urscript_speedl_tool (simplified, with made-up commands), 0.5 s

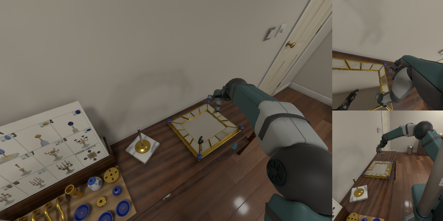R 268 513 535, 0 100 0, 13 0 99, 45, tips 14 6 121, 15 88 122, 6 43 74. Base. Head 57 46. Camera 1514, 0 72 70, 100 0 0

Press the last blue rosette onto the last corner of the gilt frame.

speedl(in_tool([-0.071, 0.001, -0.030, 0.01, 0.00, 0.11]), a=5)
rq_move(137)
set_thumb([0.000, 0.000, 0.000])
set_index([0.000, 0.000, 0.000])
set_middle([0.000, 0.000, 0.000])
set_base([0.000, 0.000, 0.000])
set_head([0.00, 0.00])
